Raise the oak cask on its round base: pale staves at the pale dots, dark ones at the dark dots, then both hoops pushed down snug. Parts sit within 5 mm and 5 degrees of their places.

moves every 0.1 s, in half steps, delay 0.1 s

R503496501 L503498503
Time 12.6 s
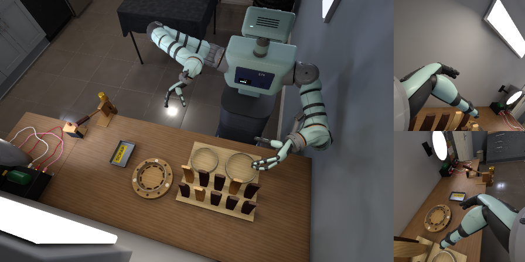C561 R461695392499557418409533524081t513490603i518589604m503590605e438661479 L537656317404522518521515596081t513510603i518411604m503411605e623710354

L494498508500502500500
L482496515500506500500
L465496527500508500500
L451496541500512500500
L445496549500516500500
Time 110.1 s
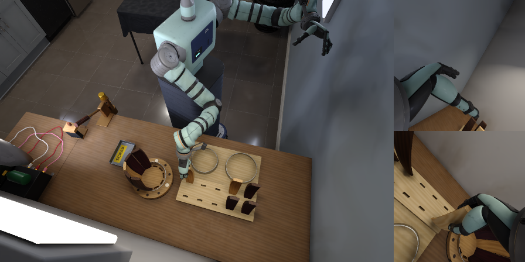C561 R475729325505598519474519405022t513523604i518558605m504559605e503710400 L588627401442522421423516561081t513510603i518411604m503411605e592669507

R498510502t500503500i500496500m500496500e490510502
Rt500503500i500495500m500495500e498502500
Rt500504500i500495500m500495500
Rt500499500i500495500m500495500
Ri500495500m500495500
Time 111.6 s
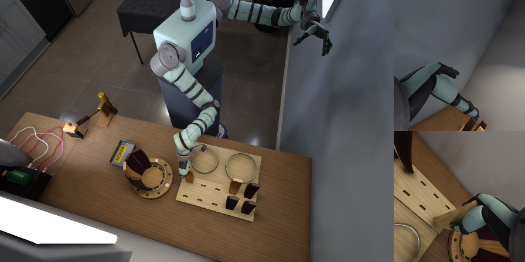C561 R475731325505598519474519405008t513525604i517546605m503547605e502712400 L588627401442522421423516561081t513510603i518411604m503411605e592669507

R498494502
R498488502e497500495
R498478502e496498491
R498464502e497494484
R498452500e500488480
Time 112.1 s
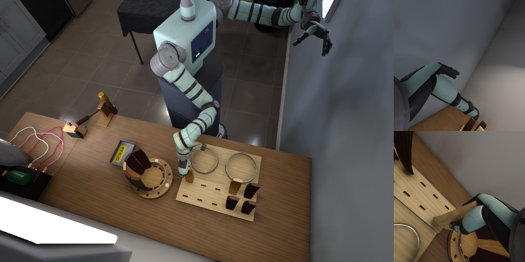C561 R475726325505598519474519405008t513525604i517546605m503546605e502711399 L588627401442522421423516561081t513510603i518411604m503411605e592669507

R498454500e504484481
R500464502e507482484
R498480502e504490491
R498490502
hold
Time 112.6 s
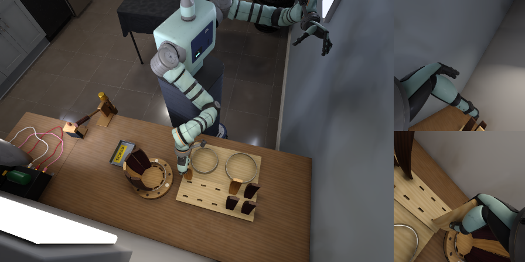C561 R475719324505598519474519405008t513525604i517546605m503546605e503708395 L588627401442522421423516561081t513510603i518411604m503411605e592669507

hold
R485482505
R466468511500498500500
R436468524498494498500
R411472535496490499500
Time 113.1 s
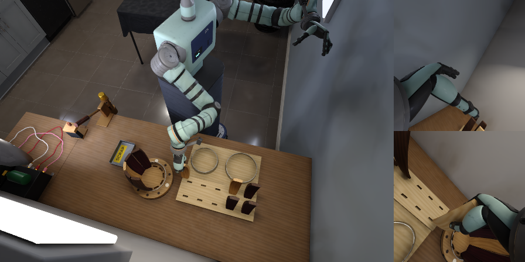C561 R467715327505598518476519405008t513525604i517546605m503546605e503706392 L588627401442522421423516561081t513510603i518411604m503411605e592669507

R402478539496490499500
R403486541498490498500
R401500554496488501500e467498462
R404512566496488501500e464502467
R414514566498492500500e466496466
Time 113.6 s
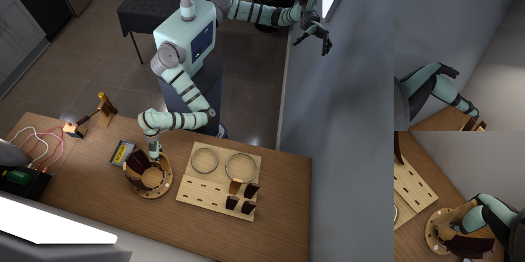C561 R440714340505599514487515402008t513525604i517546606m503546605e495704381 L588627401442522421423516561081t513510603i518411604m503411605e592669507

R428512556e470486464
R448508542e479484470
R465506528500500500500
R483500514
Rt500513496i500490496
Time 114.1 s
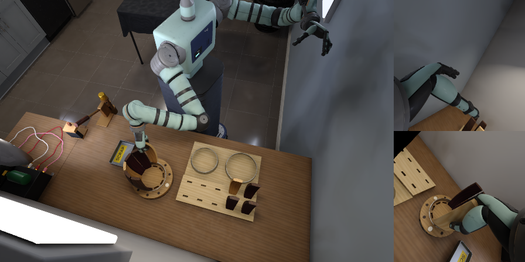C561 R427717350505599513489514402008t513525604i517546606m503546605e489700373 L587627401442522421423516561081t513510603i518411604m503411605e592669507

R498496502
hold
hold
R498498498
R497500495
